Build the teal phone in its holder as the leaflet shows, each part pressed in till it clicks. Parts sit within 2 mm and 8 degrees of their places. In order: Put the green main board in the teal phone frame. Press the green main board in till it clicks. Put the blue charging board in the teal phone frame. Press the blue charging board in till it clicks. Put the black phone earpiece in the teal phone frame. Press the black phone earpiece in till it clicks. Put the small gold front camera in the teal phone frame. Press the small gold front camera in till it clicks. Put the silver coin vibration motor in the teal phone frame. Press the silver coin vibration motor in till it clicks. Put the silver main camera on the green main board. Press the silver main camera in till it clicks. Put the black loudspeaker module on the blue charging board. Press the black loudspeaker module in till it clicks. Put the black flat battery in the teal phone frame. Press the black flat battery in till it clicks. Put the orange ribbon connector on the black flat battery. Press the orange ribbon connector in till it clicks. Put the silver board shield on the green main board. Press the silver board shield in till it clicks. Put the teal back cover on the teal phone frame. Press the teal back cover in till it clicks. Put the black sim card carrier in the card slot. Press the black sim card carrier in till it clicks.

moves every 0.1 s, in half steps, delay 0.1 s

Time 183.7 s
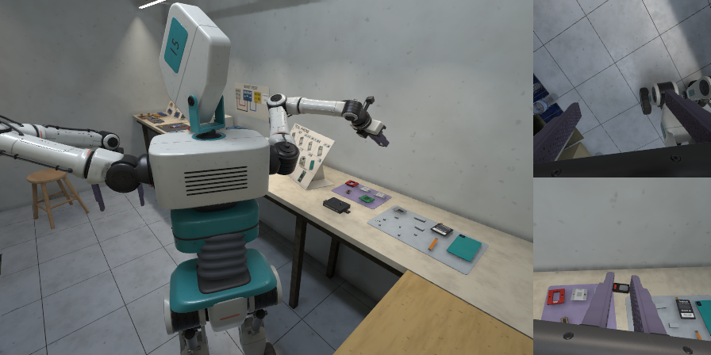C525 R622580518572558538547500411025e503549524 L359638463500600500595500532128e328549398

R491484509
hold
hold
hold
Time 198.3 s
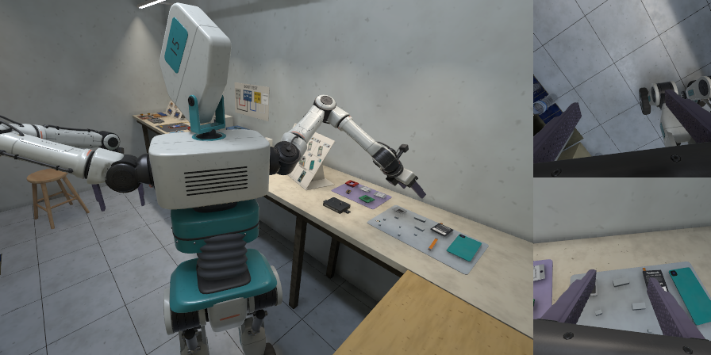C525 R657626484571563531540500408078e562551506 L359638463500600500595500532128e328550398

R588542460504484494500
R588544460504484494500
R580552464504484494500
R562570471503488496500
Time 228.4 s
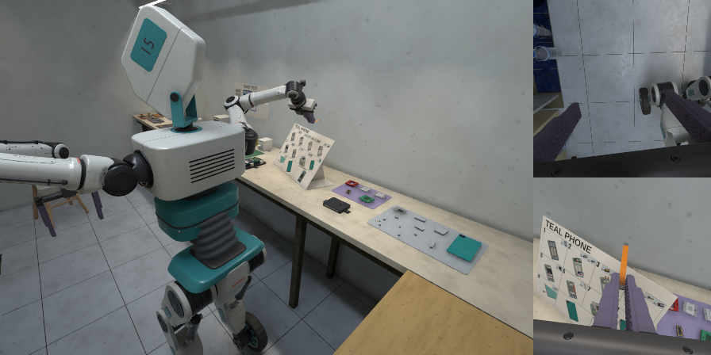C525 R547577595544564563582500443010e449557571 L336638427500600500563500578128e345550355

R501500497 B518501551
B515501540
L500500500 B511501529
R504500498 B506500518
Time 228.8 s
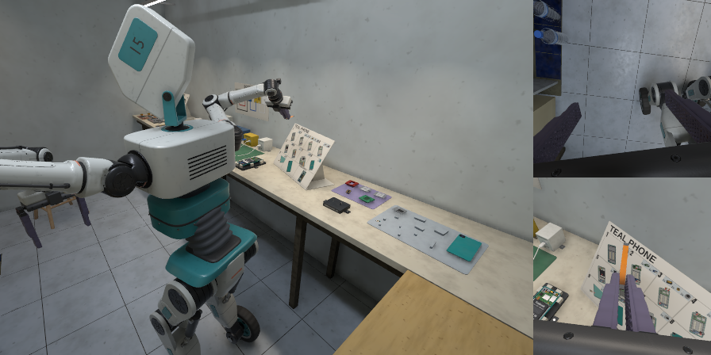C525 R521577611535564568589500454010e427557575 L333638417500600500552500585128e351550347

hold
hold
L501500502
R500500500
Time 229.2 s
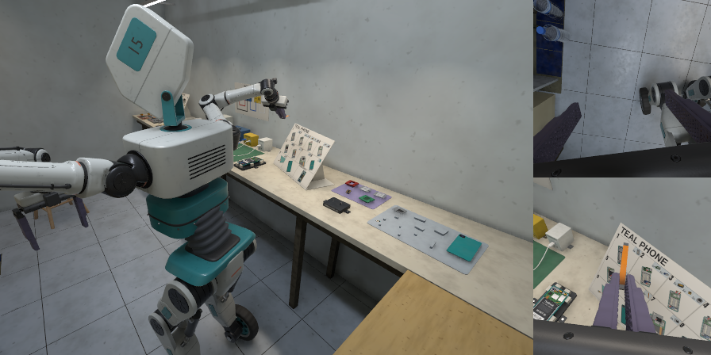C525 R520577611534564569589500455010e426557575 L334638416500600500551500586128e352549347

hold
hold
R481502498496502502500 L500500500
R458502497491506505500
R430502495484508508500
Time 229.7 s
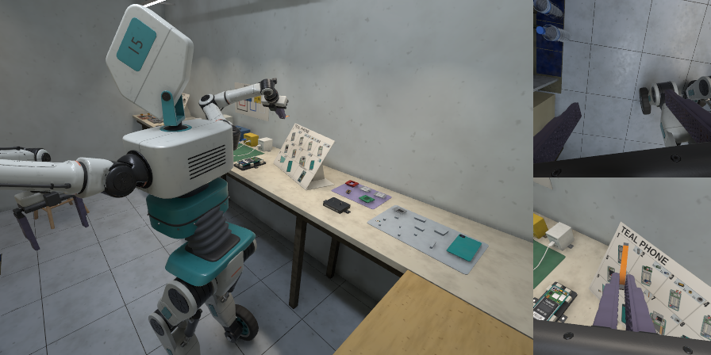C525 R517577611534566567589500454010e422558573 L334638416500600500551500586128e352549347

R410506494481510512500
R402512496481512512500
R402518498481512512500
R406528505485512510500
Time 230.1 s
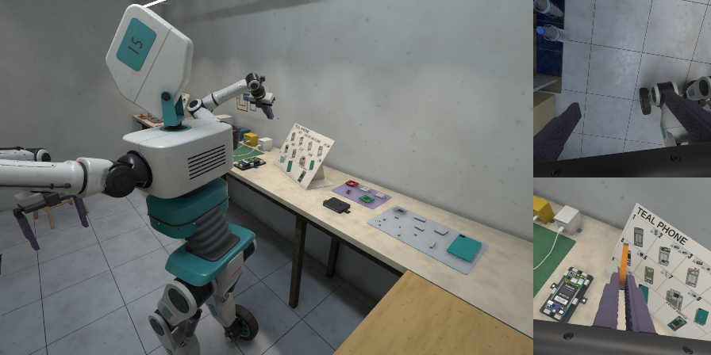C525 R497579610534577554585500447010e408565566 L334638416500600500551500586128e352549347

R411538511490514507500e453560465
R420548518495514503500
R427556524500512500500
R437564530505512497500
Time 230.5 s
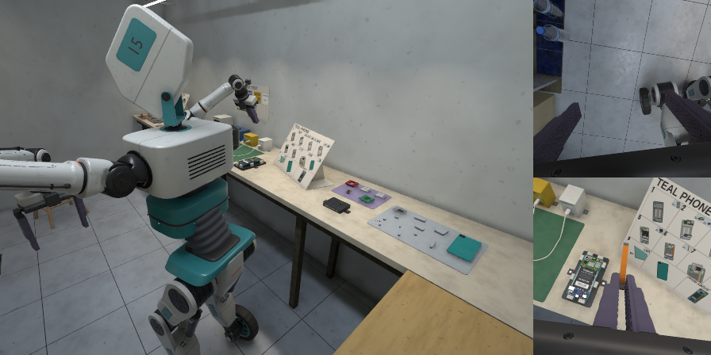C525 R478588613537581545578499438010e398581557 L334638416500600500551500586128e352549347

R448570535508512494500
R457574540511512490500
R464576540514510488500
R471578539516508487500
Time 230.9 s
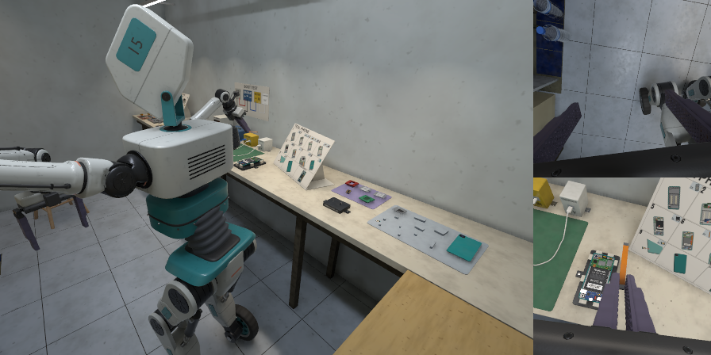C525 R467604622546575547572499430010e394601546 L334638416500600500551500586128e352549347

R474582538514508488500
R480586532511508490500
R485590523510506493500
R491594513507502496500
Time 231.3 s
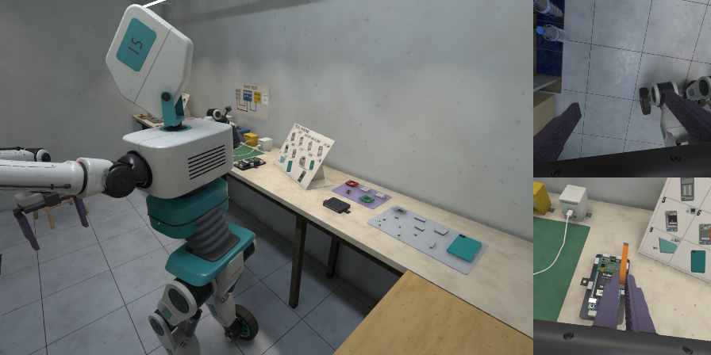C525 R462623629556566550567499426010e397618536 L334638416500600500551500586128e352549347

R496592504
R498572501
R500546500
R500522500
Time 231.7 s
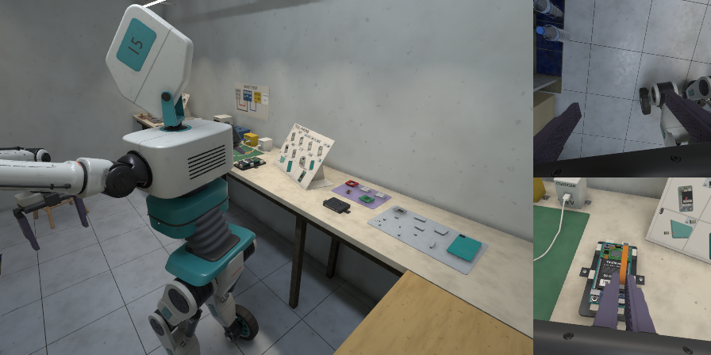C525 R461640631557564551567500425010e400626530 L334638416500600500551500586128e352549347

hold
hold
hold
hold
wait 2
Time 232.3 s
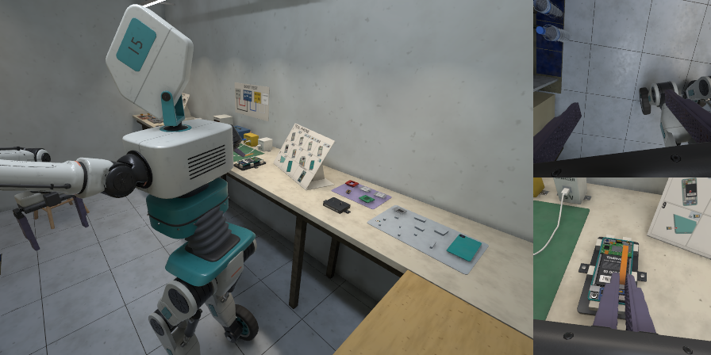C525 R461642631557564551567500426010e400626530 L334638416500600500551500586128e352549347

R502500499
hold
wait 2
R513530509499500498500
R524556517
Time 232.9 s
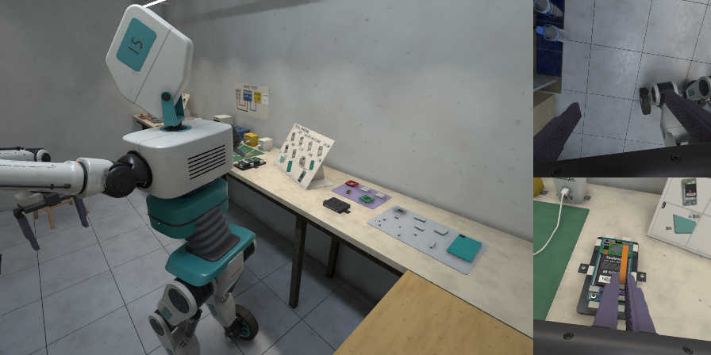C525 R462643631557564552567500426010e401628530 L334638416500600500551500586128e352549347

R519546515
R507524505
R499514498
R499514498
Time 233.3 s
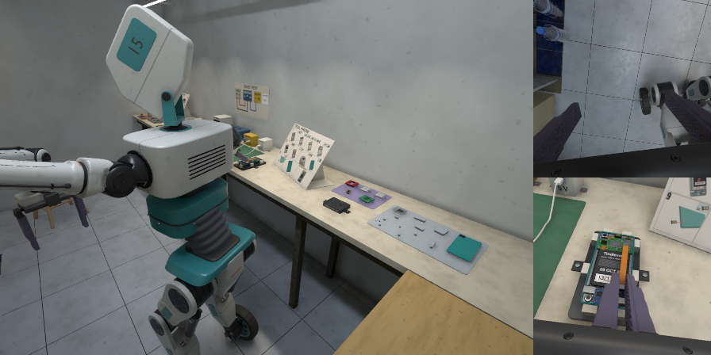C525 R465652633558564551567499426010e404631530 L334638416500600500551500586128e352549347

R500512500
R500508500
R500504500
R500502500500502500506
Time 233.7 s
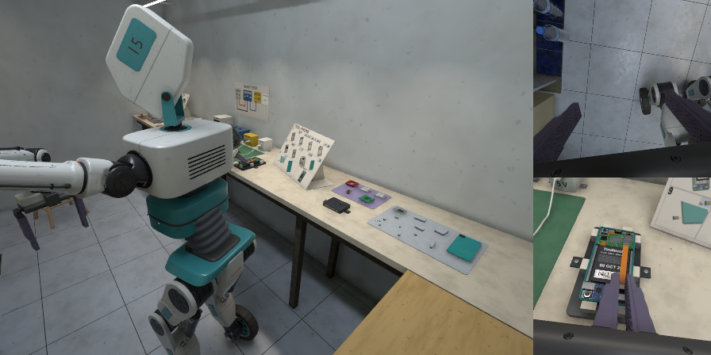C525 R465654633557564551567500426010e405631529 L334638416500600500551500586128e352549347

R500502500
R500500500500500500500
R500500500
hold
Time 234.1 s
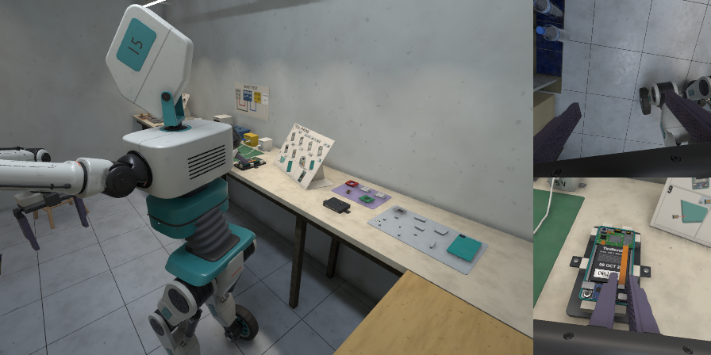C525 R465654633558564551566500425016e405631529 L334638416500600500551500586128e352549347

hold
R500494500
R502486504
R516488514
R531496527500500500493
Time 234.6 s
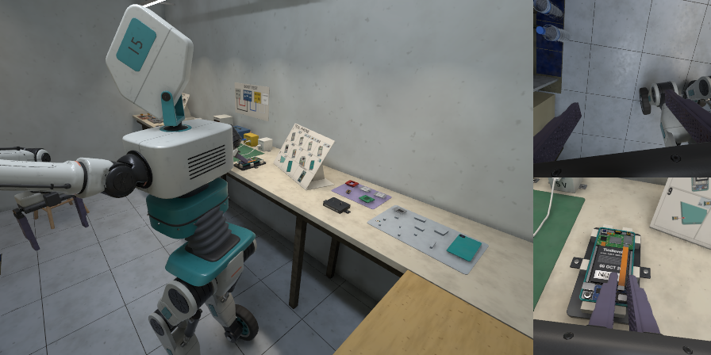C525 R466652634558564551566500425016e405631531 L334638416500600500551500586128e352549347

R538502535e526504538
R534500532e525504537
R521500519
hold
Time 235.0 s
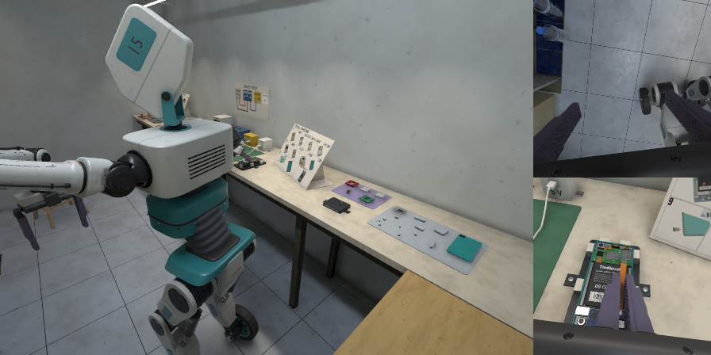C525 R473652640558564551566499425007e409631539 L334638416500600500551500586128e352549347

hold
R498500501500500500493
R500500500
hold
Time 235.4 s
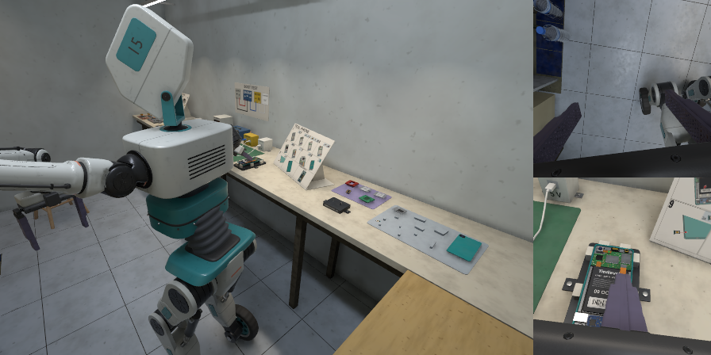C525 R473652641558564551566499425000e409631539 L334638416500600500551500586128e352549347

R500502500
R500504500
R500504500
R500504500
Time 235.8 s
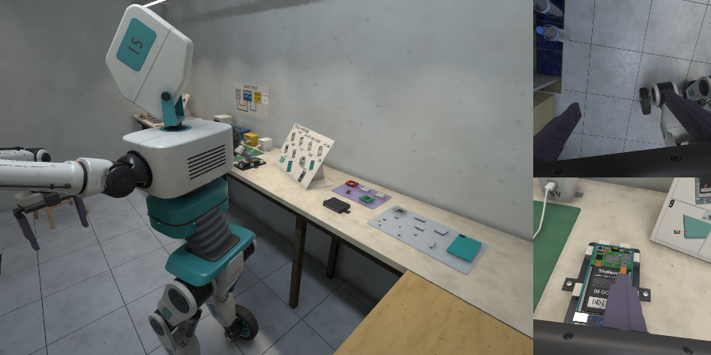C525 R474653641558564551566499425000e410631539 L334638416500600500551500586128e352549347

R499508498
R499512498
R497514499
R497520499
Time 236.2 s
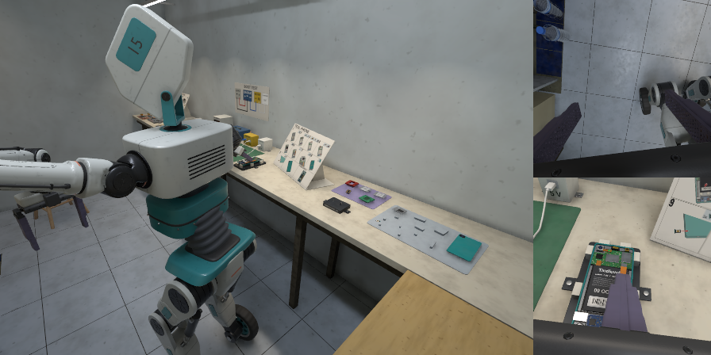C525 R473653641558563551566500425000e410632538 L334638416500600500551500586128e352549347

R499524498
R498526496
hold
hold
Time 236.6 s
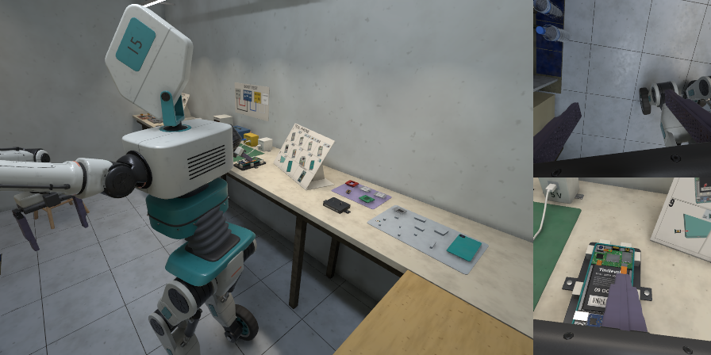C525 R473654640559562552566500425000e410632537 L334639416500600500551500586128e352549347

hold
R502506499
R502482499495500503540
R504442503496500502540
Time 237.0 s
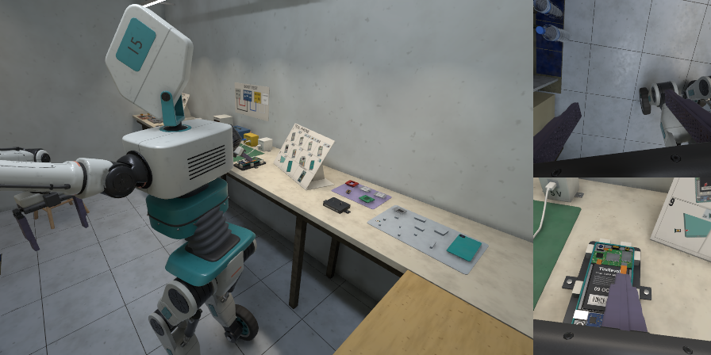C525 R473652640558563551566499425000e409631538 L334639417500600500551500586128e352549347

R501408502498500501540
R499398498500500500540
R503400501500500500540
R514404502500496500534
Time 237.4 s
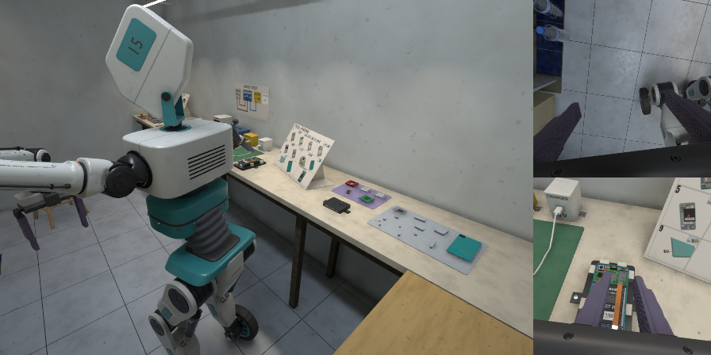C525 R473631640558564551567499426053e405622546 L334638416500600500551500586128e352549347

R527406500500492500500
R536408500500490500500
R543412501500488500500e514454551
R547412499500488500500e520452553
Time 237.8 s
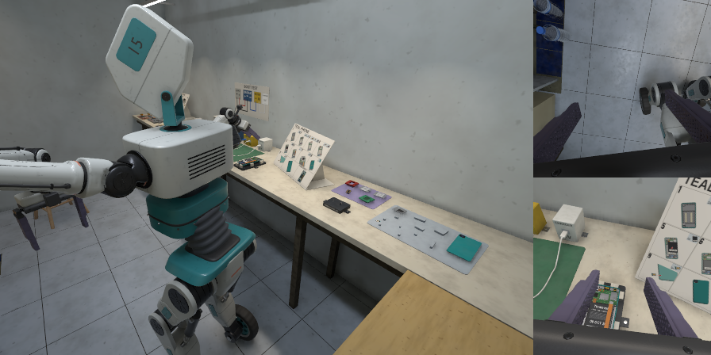C525 R481610640553564555572499431068e406611556 L334638416500600500551500586128e352549347

R547414499500488500500
R547414501500486500500
R550414502502486499500
R552416501502486499500
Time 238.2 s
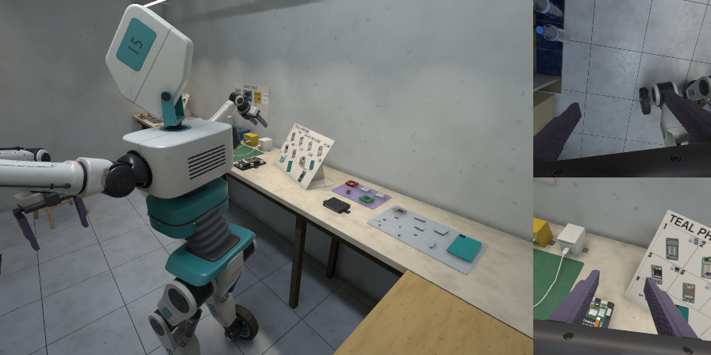C525 R492591640547564560579500439068e412597568 L334638416500600500551500586128e352549347

R549420500500486500500
R539440498500490500500
R524462499500494500500
R510482502502496499500
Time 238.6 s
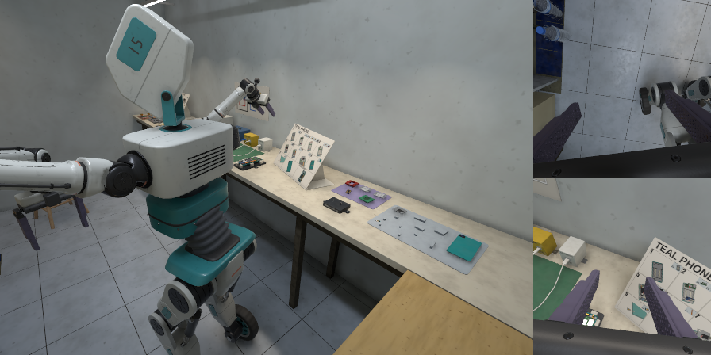C525 R500577640542565564584500445068e420583575 L334638416500600500551500586128e352549347

R504494500
hold
hold
B500500499
B498500494
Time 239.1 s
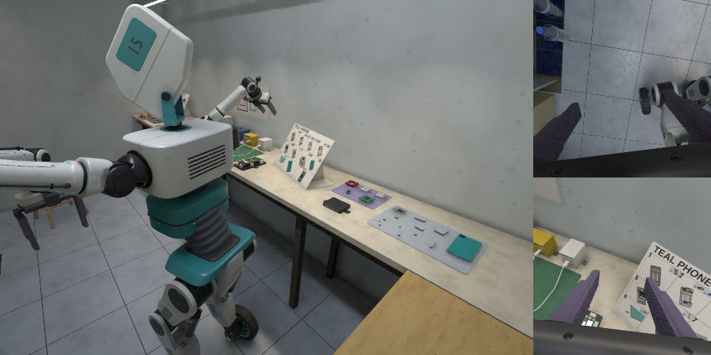C525 R501577640542564565584500446068e420583576 L334638416500600500551500586128e352549347

B494500483
B489500471
R504500500 B485501460
L501500502 B482501450
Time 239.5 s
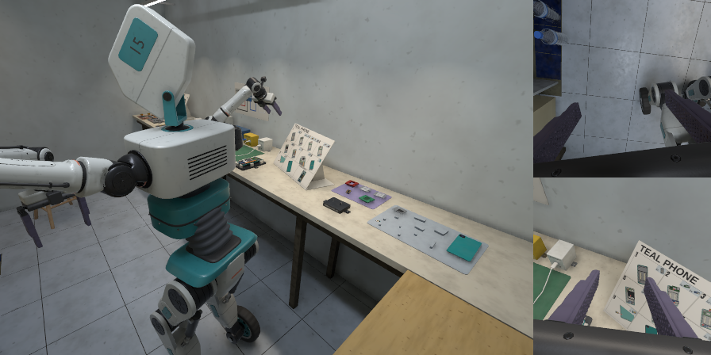C525 R516577634546564562580500441068e435583574 L334638422500600500557500582128e347549352

R502500499 B480501441
B477501435
R504500498 B475502430
B474502426
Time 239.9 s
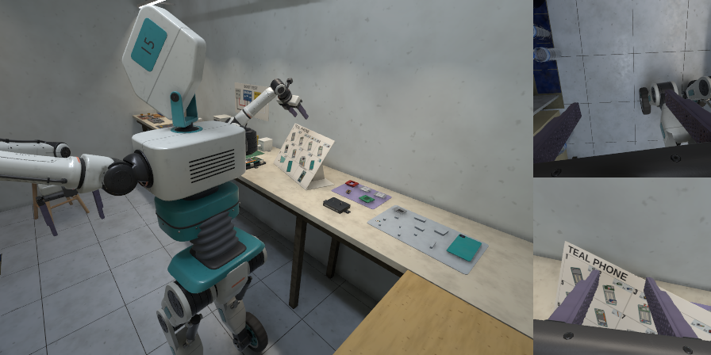C525 R558577610557564552568500427068e468583566 L339639436500600500571500570128e337549366

L500500500 B474502425
B474502426
B475501429
B477501434
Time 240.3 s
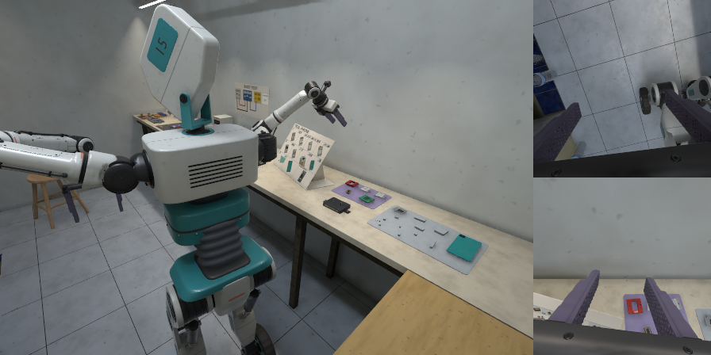C525 R601577570567564538549500413068e503583549 L348638452500600500586500552128e330549384

B479501440
R498500501 B482501448
R498500501 B485501458
B489501469
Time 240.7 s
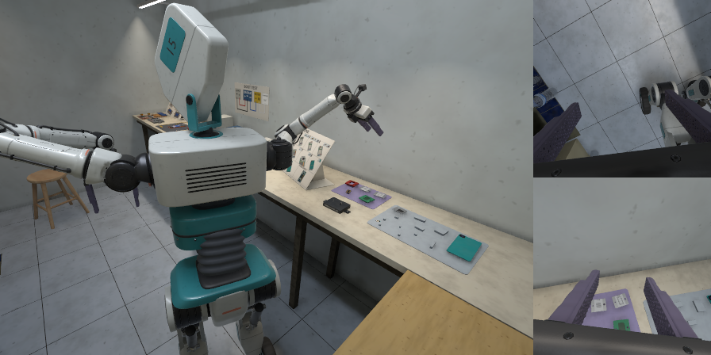C525 R627577534572564525533500406068e525583532 L357638462500600500593500536128e328549398

R497500504 B493500480
L497500499 B497500491
R497500504
hold
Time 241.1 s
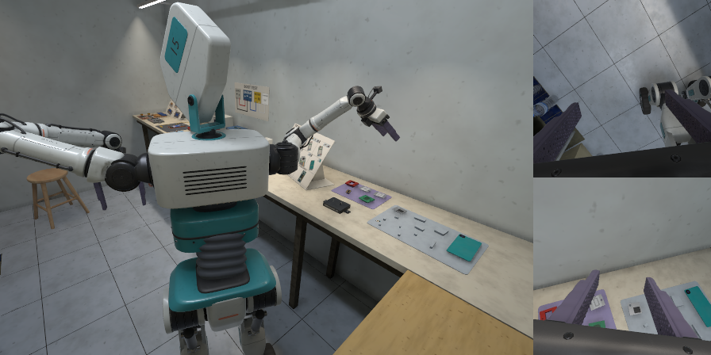C525 R633577523574564521528500404068e530583527 L360638465500600500595500531128e327549400

hold
hold
R509484495500496500500
R518464491500492500500
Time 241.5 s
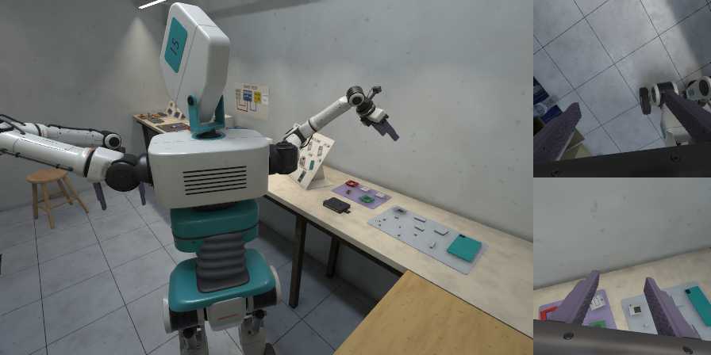C525 R633576523574564522528500404068e530582527 L360638465500600500595500531128e327549400

R535450480500488500500
R549454473501482502500
R552500469501482502500
R549552473500484500500
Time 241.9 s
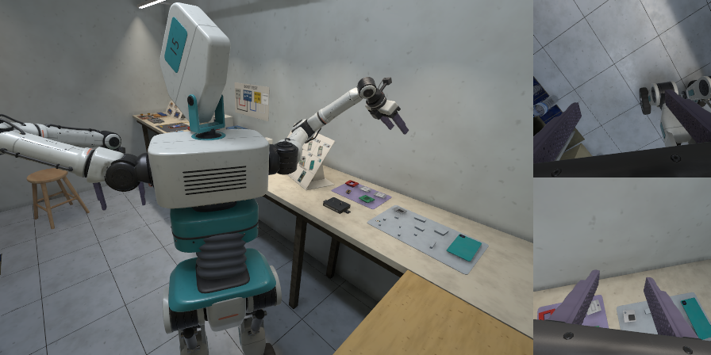C525 R641567518570565529539500408068e542571523 L360638465500600500595500531128e327549400

R541582479501488497500
R531590482501490497500
R523592484500492500500
R519594488500494500500e505536497 Le499500498
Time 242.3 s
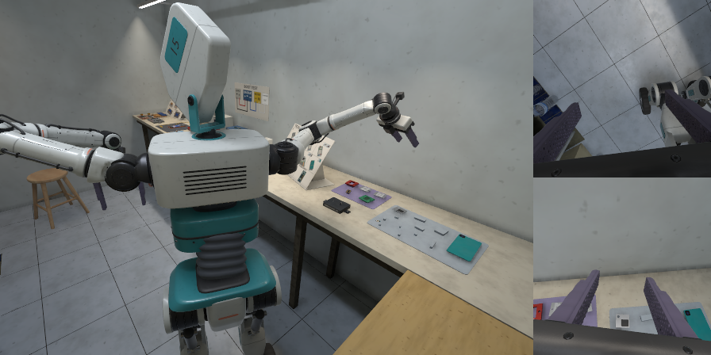C525 R650586513568564536547500412068e546576522 L360638465500600500595500531128e327549400

R518596491500496500500
R517596489500496500500
R515596490500496500500
R515594490498496501500
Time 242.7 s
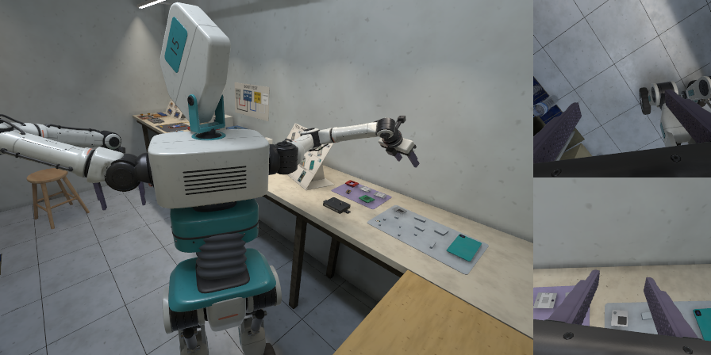C525 R654607511566564539551501414068e547584522 L360638465500600500595500531128e327549400

R513594491498496501500
R512596492
R511598495500498500500
R507598496
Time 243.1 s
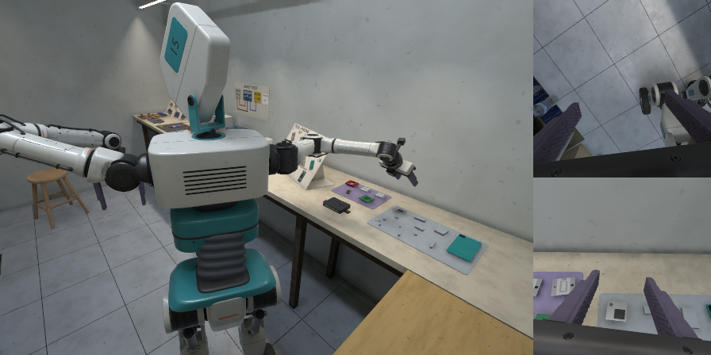C525 R657629510565564541553500415068e549590520 L360638465500600500595500531128e327549400

R503596496
R499592498
R498572501
R500546500
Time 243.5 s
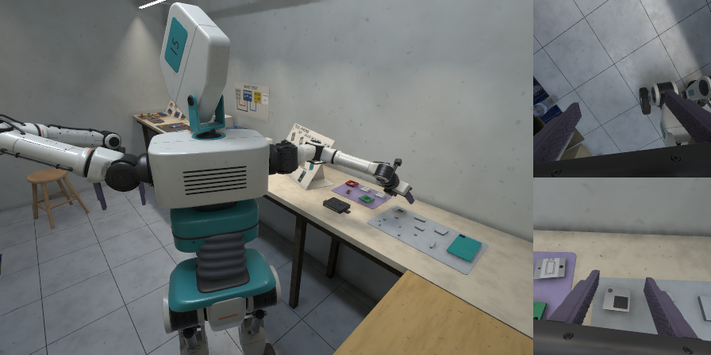C525 R657650509565564541554500416068e549596518 L360638465500600500595500531128e327549400

R498522501
R499506498
hold
hold
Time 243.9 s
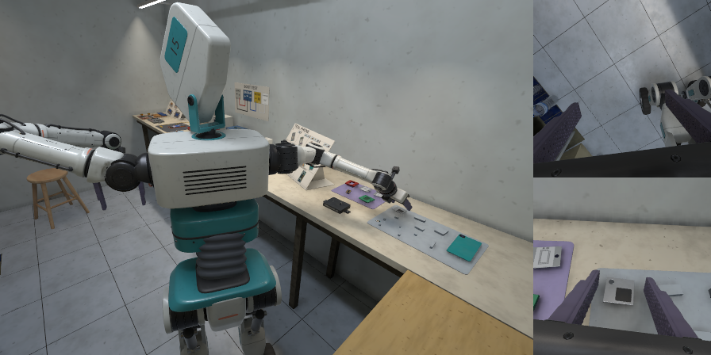C525 R657654509565564541554500416068e549597518 L360638465500600500595500531128e327549400

R504510504500498500497
R509522509
R505524506500498500500
R501518502
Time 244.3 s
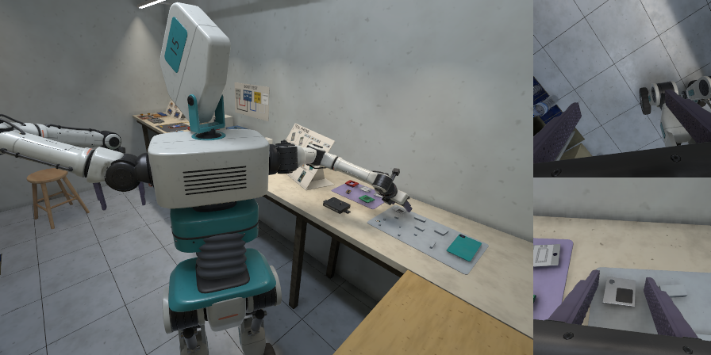C525 R659658510564564542555500416068e550599517 L360638465500600500595500531128e327549400

R500512500
R500506500
hold
R500502500499500503497
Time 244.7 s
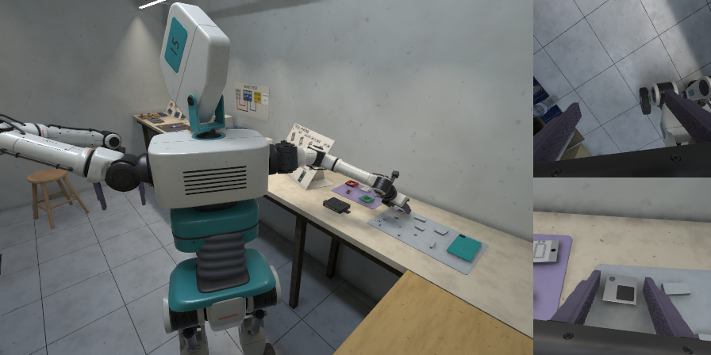C525 R659660510564564542555500416065e551599516 L360638465500600500595500531128e327549400

hold
R500500500500500500497
hold
R500500500500500500497
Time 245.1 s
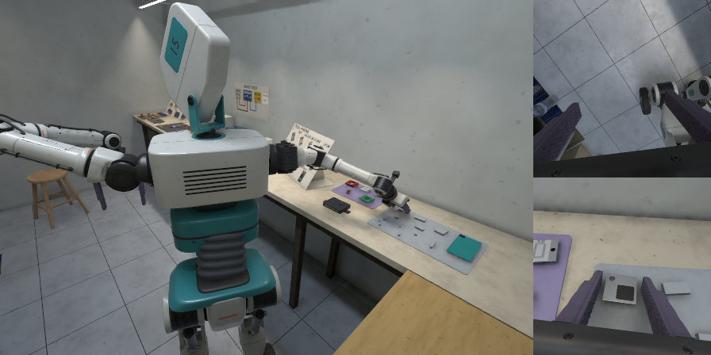C525 R659660510564565542555500416059e551599516 L360638465500600500595500531128e327549400

hold
R500500500500500500497
hold
R500500500500500500497
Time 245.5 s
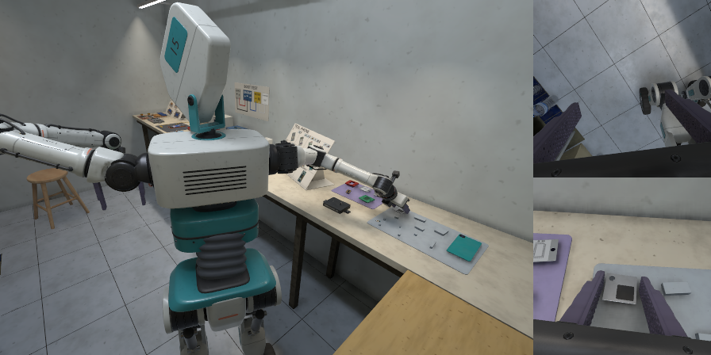C525 R659660510564565542555500416053e551599516 L360638465500600500595500531128e327549400

hold
R500500500500500500497
hold
R500500500500500500497
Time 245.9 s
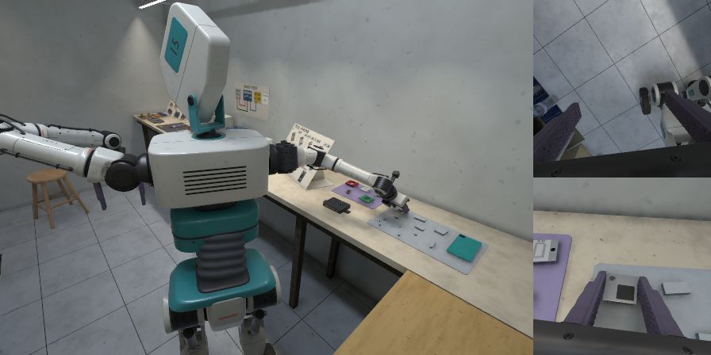C525 R659660510564565542555500416048e551599516 L360638465500600500595500531128e327549400

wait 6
R498500501
hold
hold
hold
R500480500
R500456500
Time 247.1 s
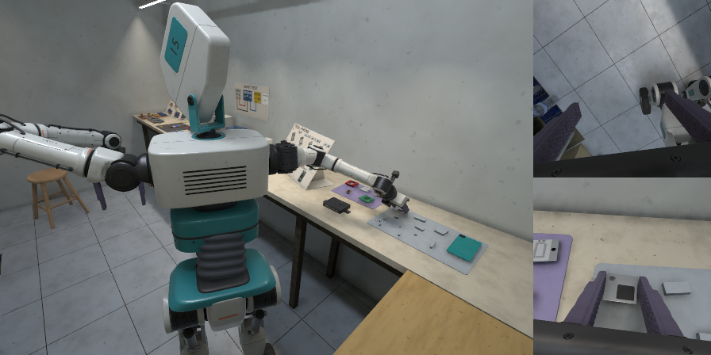C525 R658659510564565542555500416048e550599517 L360638465500600500595500531128e327549400

R500428500
R499406503
R498398501
R495398503
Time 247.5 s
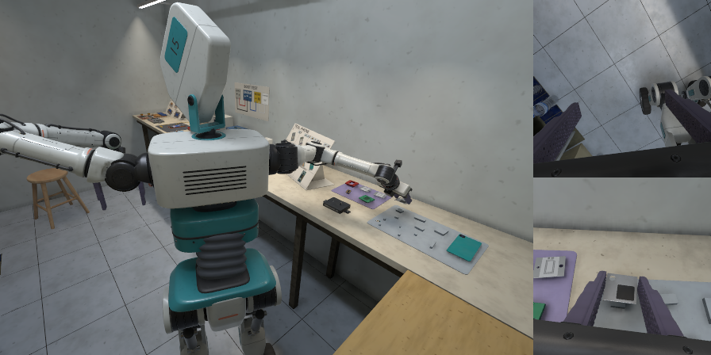C525 R658642510564565542555500416048e549592519 L360638465500600500595500531128e327549400

R486402512500504500500
R477406521502508499500
R469408527502512499500
R465410529500512500500
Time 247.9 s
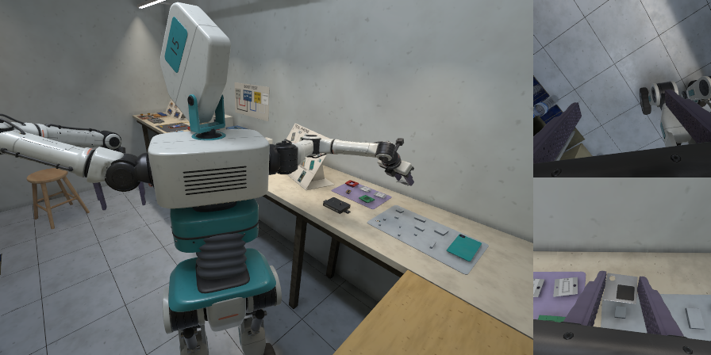C525 R654620513566565539551500414048e543586523 L360638465500600500595500531128e327549400

R463410530500512500500
R463410530500514500500
R462412531500514500500
R462414531500514500500
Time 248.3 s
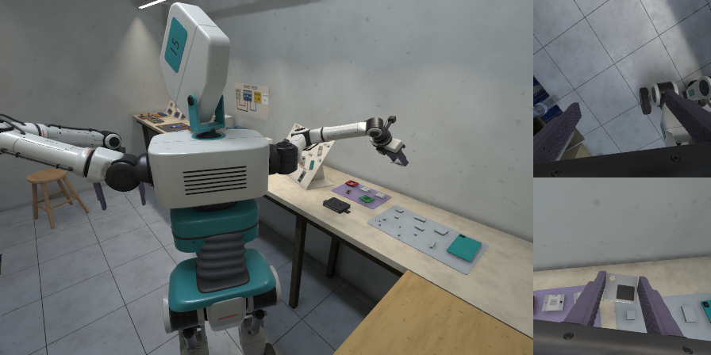C525 R646599520569565531541500409048e533580527 L360638465500600500595500531128e327549400

R461414533500514500500
R461418533500512500500
R470436524499510498500
R481460516500508500500
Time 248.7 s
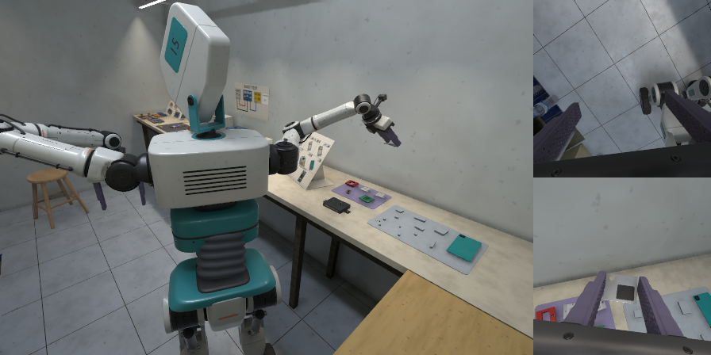C525 R637581527572565524531500405048e526575528 L359638465500600500595500531128e327549400

R493482508
R499494503
hold
hold
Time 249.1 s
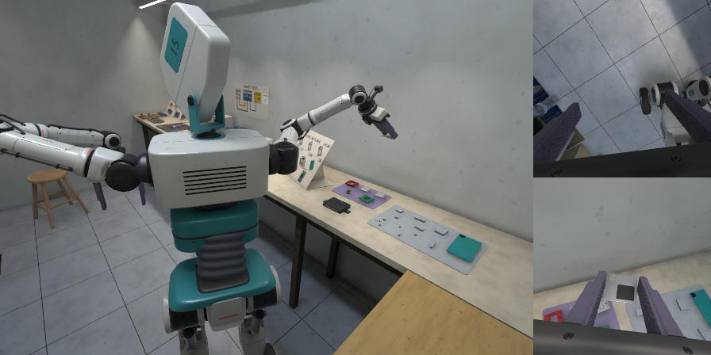C525 R635577528573565522529500404048e525574528 L360638465500600500595500531128e327549400

B501500503
B504500511
B508500523
R497500504 B512500535
B516501545
